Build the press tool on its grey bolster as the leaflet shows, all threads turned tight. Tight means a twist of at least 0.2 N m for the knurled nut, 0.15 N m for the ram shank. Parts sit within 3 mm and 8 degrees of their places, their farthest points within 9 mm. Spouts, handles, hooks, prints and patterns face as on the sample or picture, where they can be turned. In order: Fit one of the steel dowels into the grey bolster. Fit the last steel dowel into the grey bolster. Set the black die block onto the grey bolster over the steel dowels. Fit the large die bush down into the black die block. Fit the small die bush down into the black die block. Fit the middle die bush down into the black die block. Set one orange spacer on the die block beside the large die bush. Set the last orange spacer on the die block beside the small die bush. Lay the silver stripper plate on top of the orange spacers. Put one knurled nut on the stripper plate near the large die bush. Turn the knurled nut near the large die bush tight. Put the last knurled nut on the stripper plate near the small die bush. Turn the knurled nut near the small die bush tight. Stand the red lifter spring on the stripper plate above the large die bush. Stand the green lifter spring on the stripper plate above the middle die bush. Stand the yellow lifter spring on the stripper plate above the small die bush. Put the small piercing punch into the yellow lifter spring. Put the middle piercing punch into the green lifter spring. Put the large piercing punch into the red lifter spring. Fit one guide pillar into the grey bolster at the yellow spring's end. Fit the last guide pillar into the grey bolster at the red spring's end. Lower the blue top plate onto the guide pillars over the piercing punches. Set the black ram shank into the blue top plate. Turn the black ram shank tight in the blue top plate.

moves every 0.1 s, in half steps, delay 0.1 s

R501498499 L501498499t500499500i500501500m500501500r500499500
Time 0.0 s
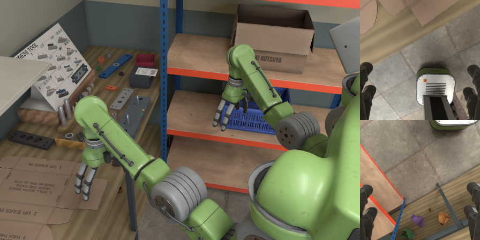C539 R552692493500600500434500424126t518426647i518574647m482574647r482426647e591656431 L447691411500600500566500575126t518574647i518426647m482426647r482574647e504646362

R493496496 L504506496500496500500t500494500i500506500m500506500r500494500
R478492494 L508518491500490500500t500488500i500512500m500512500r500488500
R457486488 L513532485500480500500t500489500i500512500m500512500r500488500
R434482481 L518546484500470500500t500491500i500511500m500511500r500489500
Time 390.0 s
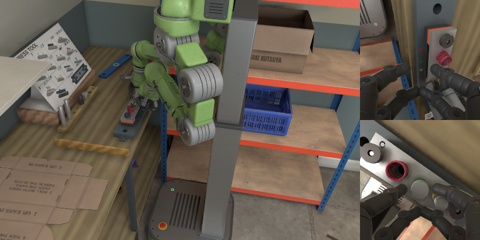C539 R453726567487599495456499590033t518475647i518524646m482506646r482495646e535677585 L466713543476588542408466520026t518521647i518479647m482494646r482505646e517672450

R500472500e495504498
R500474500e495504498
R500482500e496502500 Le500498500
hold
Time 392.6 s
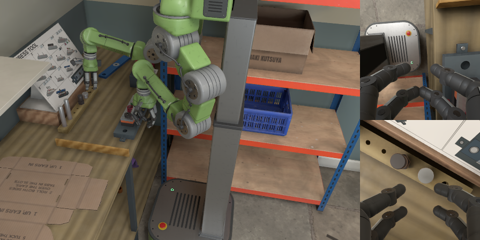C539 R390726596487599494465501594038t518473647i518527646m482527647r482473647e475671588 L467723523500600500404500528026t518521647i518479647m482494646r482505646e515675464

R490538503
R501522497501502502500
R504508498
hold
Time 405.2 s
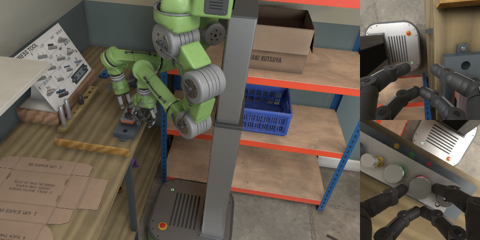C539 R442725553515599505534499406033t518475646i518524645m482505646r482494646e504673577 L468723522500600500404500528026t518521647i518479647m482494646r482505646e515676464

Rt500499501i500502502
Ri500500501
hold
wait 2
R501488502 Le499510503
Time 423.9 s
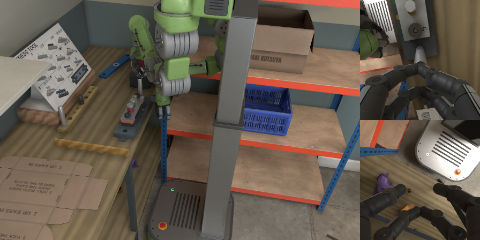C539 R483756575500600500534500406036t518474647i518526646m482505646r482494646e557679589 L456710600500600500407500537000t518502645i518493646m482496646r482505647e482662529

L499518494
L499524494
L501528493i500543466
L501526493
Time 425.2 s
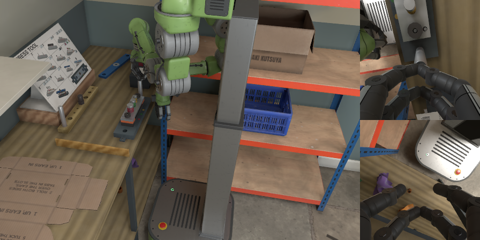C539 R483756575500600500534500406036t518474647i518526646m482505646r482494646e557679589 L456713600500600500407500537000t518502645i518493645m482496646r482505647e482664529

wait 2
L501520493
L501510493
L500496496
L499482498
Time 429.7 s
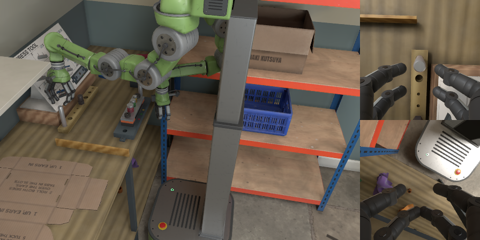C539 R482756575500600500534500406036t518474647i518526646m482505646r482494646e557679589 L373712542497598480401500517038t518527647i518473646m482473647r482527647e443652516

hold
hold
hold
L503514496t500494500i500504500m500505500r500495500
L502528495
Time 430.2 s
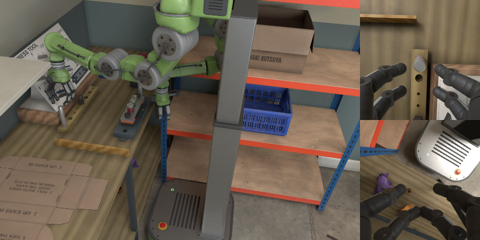C539 R482756575500600500534500406036t518474647i518526646m482505646r482494646e557679589 L373712542496598481401500517038t518527647i518473646m482473647r482527647e443652516

L501534497t500494500i500504500m500505500r500495500
L501528497500500500500t500494500i500504500m500505500r500495500
L502516499t500494500i500504500m500505500r500495500
Lt500494500i500504500m500505500r500495500
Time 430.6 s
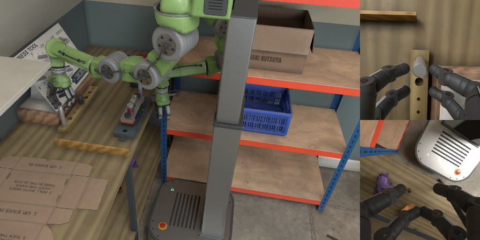C539 R482756575500600500534500406036t518474647i518526646m482505646r482494646e557679589 L373719541497598480401500517025t518519647i518478646m482479647r482521647e443654516

Lt500494500i500504500m500505500r500495500
Lt500494500i500504500m500505500r500495500
Lt500500499i500499500m500505500r500495500
Lm500505500r500495500
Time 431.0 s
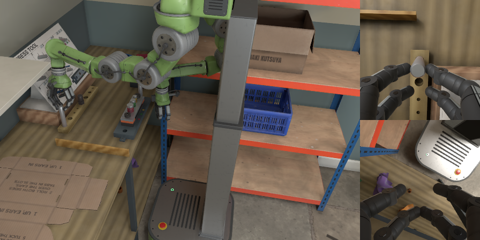C539 R482756575500600500534500406036t518474647i518526646m482505646r482494646e557679589 L373719541497598480401500517018t518514647i518480647m482486647r482514647e443654516

Lm500505500r500495500
Li500501500m500505500r500495500
Lm500505500r500495500
Lm500506500r500495500
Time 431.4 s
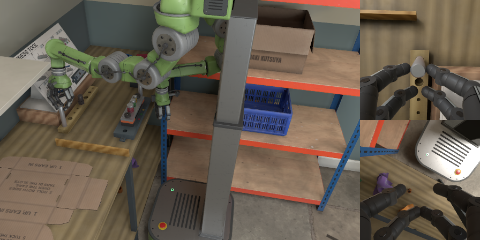C539 R482756575500600500534500406036t518474647i518526646m482505646r482494646e557679589 L373719541497598480401500517020t518515646i518480647m482491647r482509647e443654516

Li500502499m500502499r500499499
Lt500494498i500510497m500509496r500491496
Lt500488495i500519493m500517491r500483491
Lt500484493i500523490m500521488r500479488
Li500521491
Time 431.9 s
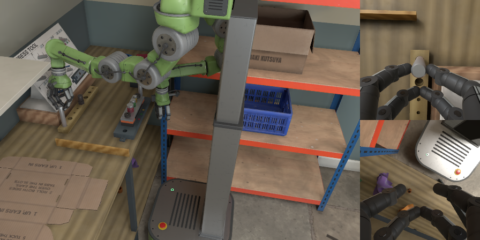C539 R482756575500600500534500406036t518474647i518526646m482505646r482494646e557679589 L373719541497598480401500517016t518514646i518482646m482495646r482506646e443654516

Lt500484493i500521491r500480489
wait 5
L504496498
hold
hold
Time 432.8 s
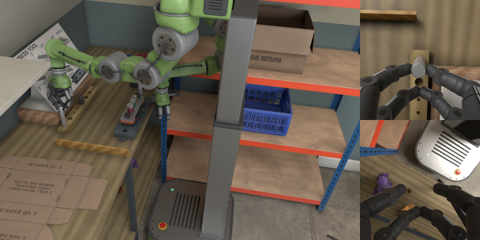C539 R482756575500600500534500406036t518474647i518526646m482505646r482494646e557679589 L373719541497598481401500517015t518514646i518483646m482495646r482505645e443655516

hold
L502484499
L502474499
L502468499
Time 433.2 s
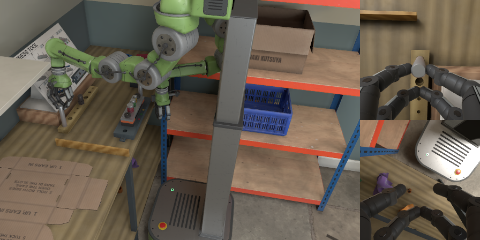C539 R482756575500600500534500406036t518474647i518526646m482505646r482494646e557679589 L373718541497598481401500517015t518514646i518483646m482495646r482505645e443654516

L502470499
L502478499
hold
hold
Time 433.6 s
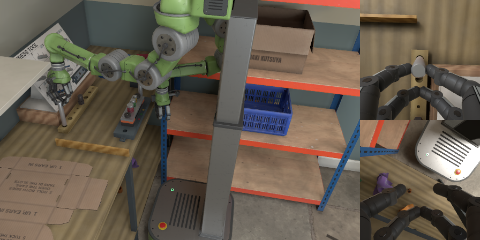C539 R482756575500600500534500406036t518474647i518526646m482505646r482494646e557679589 L373713541497598481401500517015t518514646i518483646m482495646r482505645e443652516

hold
L516492497500498500500
L536488496500494500500
Re499502498 L564488493500490500500e547514486
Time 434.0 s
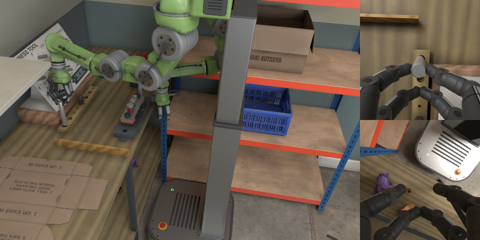C539 R482756575500600500534500406036t518474647i518526646m482505646r482494646e557679589 L376712541497598481401500515015t518514646i518483646m482495646r482505645e446654515

L584490490500486500500
L597492488499484498500
L599494489499482498500
L599496489499482498500
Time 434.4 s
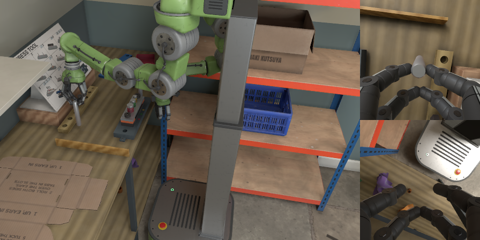C539 R483756575500600500534500406036t518474647i518526646m482505646r482494646e557679589 L393711540498598481400500506015t518514646i518483646m482495646r482505645e456658511

L599498489498482496500
L599498489498482496500
L600498491499482498500
L600496491499482498500
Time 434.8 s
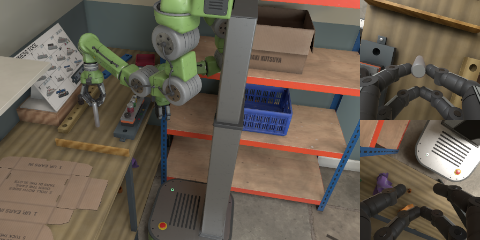C539 R482756575500600500534500406036t518474647i518526646m482505646r482494646e557679588 L417711537501598481400500491015t518514646i518483646m482495646r482505645e476662502

L599496489498482496500
L595496489498482496500
L585498492498484496500
L562508494498488496500
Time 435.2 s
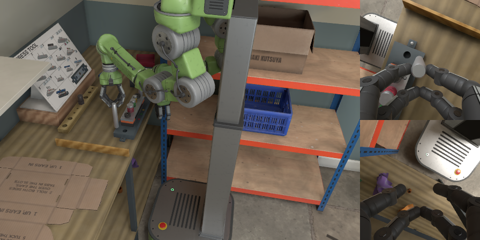C539 R483756575500600500534500406036t518474647i518526646m482505646r482494646e557679588 L434710536504598481402500480015t518514646i518483646m482495646r482505645e485663496

L536514496498492496500
L516512497
L504504500
hold
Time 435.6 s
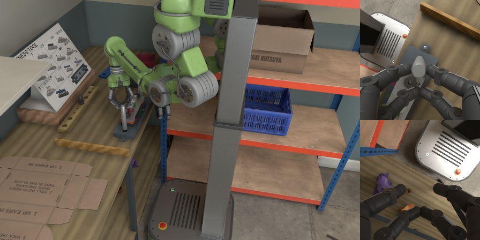C539 R482756575500600500534500406036t518474647i518526646m482505646r482494646e557679589 L441712535506598481403502476015t518514646i518483646m482495646r482505645e490664493

hold
hold
hold
hold
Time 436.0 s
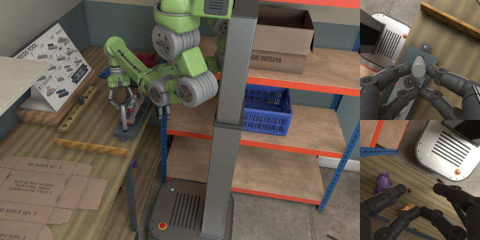C539 R482756575500600500534500406036t518474647i518526646m482505646r482494646e557679589 L441712535507598481403502476015t518514646i518483646m482495646r482505645e490664493

hold
hold
L500500500
hold
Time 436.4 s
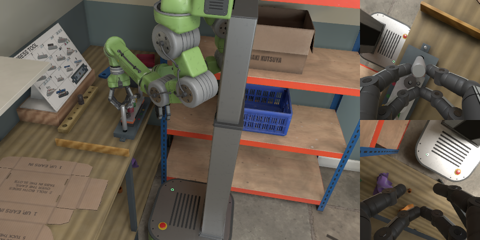C539 R482756575500600500534500406036t518474647i518526646m482505646r482494646e557679589 L441712535507598481403502476015t518514646i518483646m482495646r482505645e490664493

hold
hold
L501502497
L501506497499500503500
L501506497
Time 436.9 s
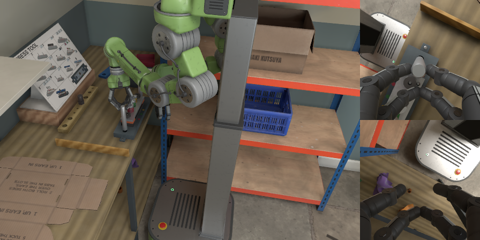C539 R482756575500600500534500406036t518474647i518526646m482505646r482494646e557679589 L441713535507598481403502476015t518514646i518483646m482495646r482505645e490664493

L502504499
L502504499
L500504500
L500504500
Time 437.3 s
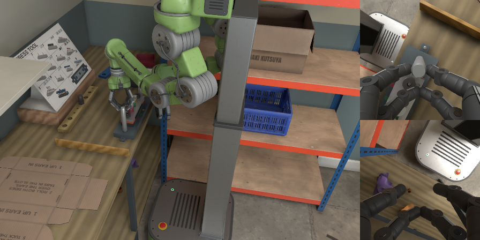C539 R482756575500600500534500406036t518474647i518526646m482505646r482494646e557679589 L441714535506598481403501476015t518514646i518483646m482495646r482505645e490666493

L502504499
hold
hold
Lt501481491i499526488m500525485r500475485
L502500499t501471483i499539477m500537472r500463473
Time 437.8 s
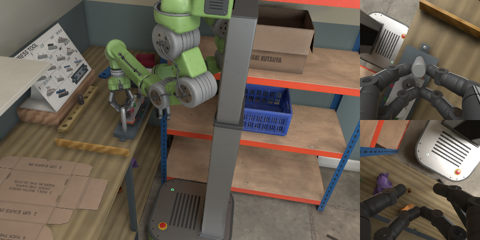C539 R482756575500600500534500406036t518474647i518526646m482505646r482494646e557679589 L441715535506598481403501476015t518514646i518483646m482495646r482505645e490667493

Lt501468480i499544471m500541466r500459467
Lt500468479i499545470m500541465r500459466
hold
L499500498t500469480
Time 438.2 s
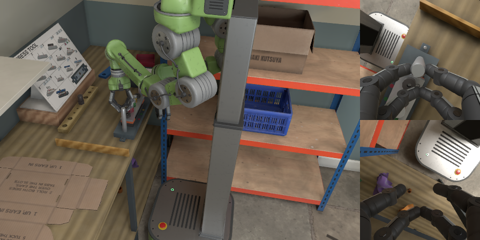C539 R482756575500600500534500406036t518474647i518526646m482505646r482494646e557679589 L441715535506598481403501476014t519512645i518483646m482496645r482504645e490667493

L499504498m500541466
L501506497
L503510496
Re500502500 L501514497e503500496
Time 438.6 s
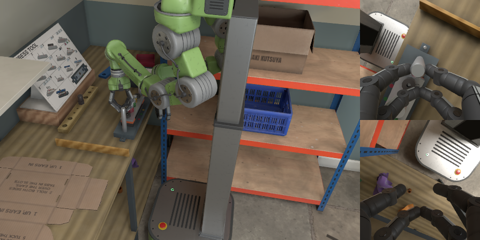C539 R483756575500600500534500406036t518474647i518526646m482505646r482494646e557679589 L441715535506598481403501476014t519512645i518482646m482496645r482504645e490667493

L500512496
L500510496501500497500
hold
hold
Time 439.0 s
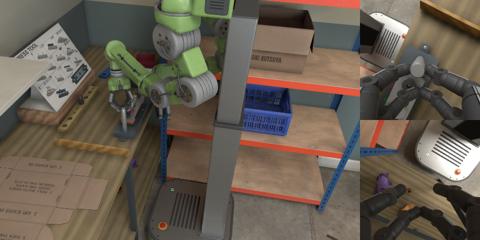C539 R483756575500600500534500406036t518474647i518526646m482505646r482494646e557679589 L441716535507598481403502476013t519512645i518482646m482496645r482504645e490666493

Re503512501 L501502497t499472483i500543474m500539469r500462470
L502496499499500503500t499477488i500536481m500533477r500468478
Lt500483493i500527488m500525485r500476486
Lt500488495i500520492m500518490r500482491
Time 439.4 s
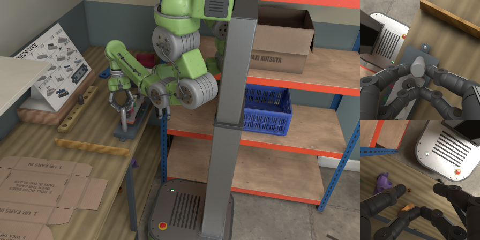C539 R482756575500600500534500406036t518474647i518526646m482505646r482494646e557681589 L441716535506598480403501475014t518513645i518482646m482495645r482505645e490666493

Lt500490496i500517494m500515493r500486493
Lt500491496i500514495m500512494r500488494
Lt500502500i500499500m500512495r500489495
hold
Lt500502500i500499500
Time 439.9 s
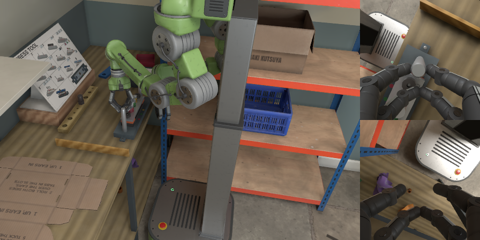C539 R483756575500600500534500406036t518474647i518526646m482505646r482494646e557681589 L441715535505598480403501476018t518515646i518481646m482494646r482505646e490666493

Lt500502499i500499499m500512494
Li500499499
Lt500502499i500499499
Lt500504500i500498500
Lt500504501
Lt500504501
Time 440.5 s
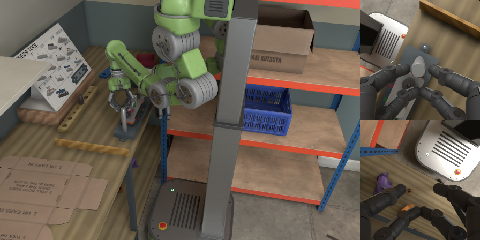C539 R482756575500600500534500406036t518474647i518526646m482505646r482494646e557681589 L441716535505598480403501476026t518520645i518478646m482494646r482506646e490666493

Li500499501
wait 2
L499488498
L499476498
L502470499
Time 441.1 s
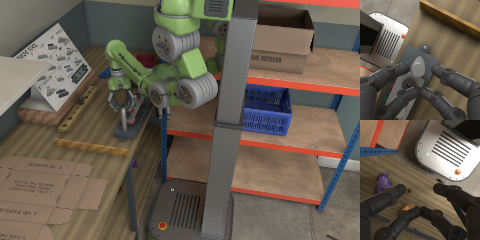C539 R482756575500600500534500406036t518474647i518526646m482505646r482494646e557681589 L441715535505598480403501476029t518522646i518477647m482494646r482506646e490665493

L502472499
L502484499
hold
hold
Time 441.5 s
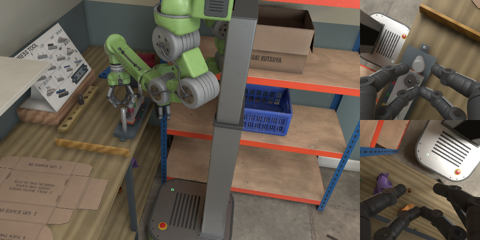C539 R483756575500600500534500406036t518474647i518526646m482505646r482494646e557681589 L441709535505598481403500476029t518522646i518477647m482494646r482506646e490662493

L500498500503500501500t500499501i500503500m500502501r500499501
L502498499505500502500t500496501i500505500m500501501
L501498497508500503500i500505500m500501500
L503500496513500503500t500494500i500505500
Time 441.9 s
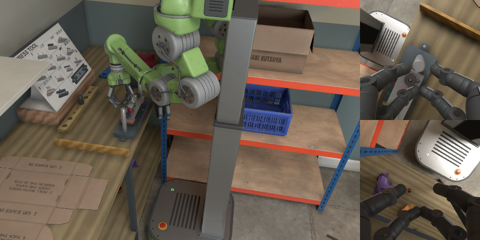C539 R482756575500600500534500406036t518474647i518526646m482505646r482494646e557681589 L441709535504599484403500476022t518519647i518481647m482493648r482507647e491663492

L503500496515500504500t500494500i500505500
L503498496515500504500t500494500i500505500
L504496498515500504500t500494500i500505500m500503499r500497499
L504498498513500503500t500494500i500505500
